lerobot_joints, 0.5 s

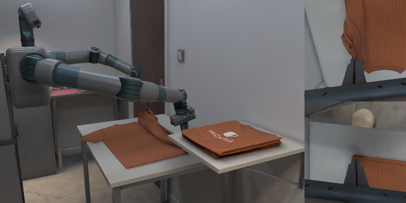R joints 78 37 -94 63 80 -65 -61, 788 -354 871, 21 0 -98, -98 0 -21, 4. L joints 95 26 -115 77 -90 60 -38, 763 189 936, 21 -1 -98, -98 -1 -21, 3. Torso joints 775. Base. Camera 61 -1531 1411, 40 89 -23, 91 -41 -1
{"right_j1.pos": 77.9, "right_j2.pos": 37.2, "right_j3.pos": -93.7, "right_j4.pos": 63.3, "right_j5.pos": 80.0, "right_j6.pos": -64.8, "right_j7.pos": -61.0, "right_grip.pos": 3, "left_j1.pos": 94.8, "left_j2.pos": 26.4, "left_j3.pos": -115.2, "left_j4.pos": 77.0, "left_j5.pos": -90.2, "left_j6.pos": 60.3, "left_j7.pos": -37.6, "left_grip.pos": 2, "t1.pos": 774.6, "forward.pos": 0.0, "left.pos": 0.0, "turn_left.pos": 0.0}

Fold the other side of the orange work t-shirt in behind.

{"right_j1.pos": 76.7, "right_j2.pos": 35.6, "right_j3.pos": -92.8, "right_j4.pos": 59.5, "right_j5.pos": 77.5, "right_j6.pos": -59.6, "right_j7.pos": -62.2, "right_grip.pos": 0, "left_j1.pos": 91.6, "left_j2.pos": 22.3, "left_j3.pos": -114.2, "left_j4.pos": 65.2, "left_j5.pos": -91.5, "left_j6.pos": 56.0, "left_j7.pos": -43.2, "left_grip.pos": 0, "t1.pos": 773.7, "forward.pos": -0.1, "left.pos": 0.0, "turn_left.pos": 0.0}
